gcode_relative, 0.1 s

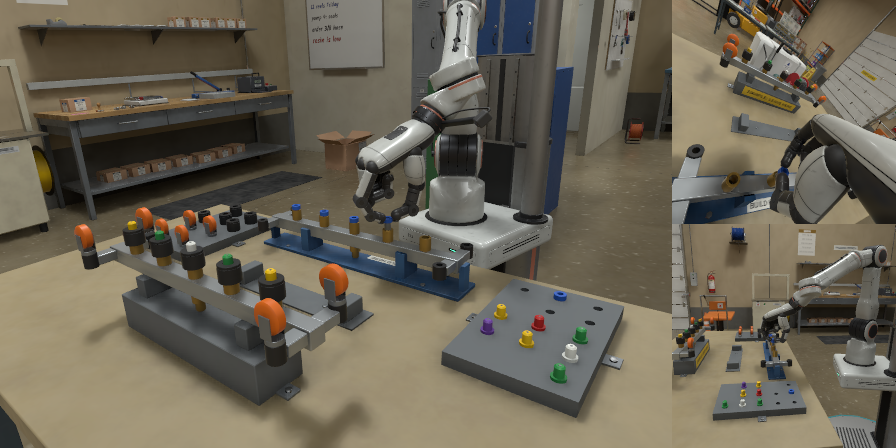R 510 195 103, 9 -3 -100, 94 -32 9, 3, tips 25 48 154, 26 81 157, 9 64 89, -14 61 80, -31 59 72. Base. Camera 1085 815 402, -56 -76 -33, -79 61 -5

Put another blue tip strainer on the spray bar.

G91 G1 X-0.8 Y-0.2 Z-2.9 A0.0 B0.0 C0.0 S0.0
